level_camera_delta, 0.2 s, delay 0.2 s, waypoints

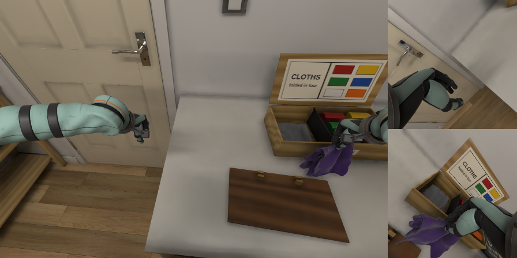R 404 413 324, 5 100 -1, 22 0 98, 0, tips 11 30 104, 18 40 105, 7 43 106. L -171 442 386, 0 100 0, -10 0 -99, 22, tips 13 -22 104, 18 -57 105, 3 -56 105. Base. Head 5 38. Camera 565, -1 73 68, 100 1 0

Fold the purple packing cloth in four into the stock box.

R491510530499497497500t506527487i498485491m497490494 L499501500500500500501t500500500i500500500m500500500 B500500500 E501498
